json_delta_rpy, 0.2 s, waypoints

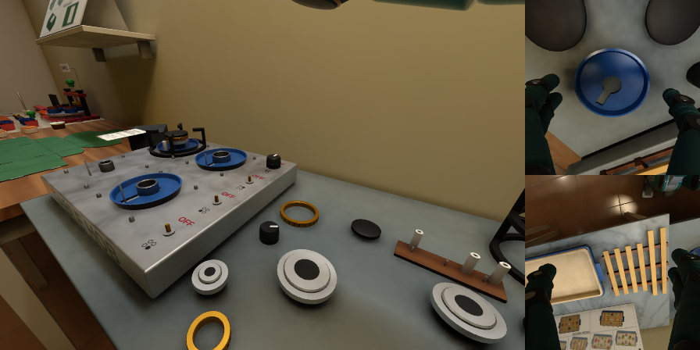R 237 -435 274, 0 0 -100, 0 100 0, 126, tips 0 -75 146, 12 74 147, -12 74 147. L 366 -116 40, 0 0 -100, 91 -42 0, 118, tips 0 68 146, 12 -67 147, -12 -67 147. Base. Head 45 26. Camera 173 65 240, 63 64 -44, 71 -71 0

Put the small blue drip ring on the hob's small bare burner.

{"right": {"position": {"x": 0.1, "y": -0.1, "z": -0.2}}, "left": {"position": {"x": 0.0, "y": -1.4, "z": -7.0}, "rotation": {"roll": -0.1, "pitch": 0.0, "yaw": 0.0}, "grip": 0.89, "thumb": {"thumb_x": 0.0, "thumb_y": -4.0, "thumb_z": 0.0}, "index": {"index_x": 0.0, "index_y": 4.0, "index_z": 0.0}, "middle": {"middle_x": 0.0, "middle_y": 4.0, "middle_z": 0.0}}, "head": {"pan": -0.1, "tilt": 0.0}}
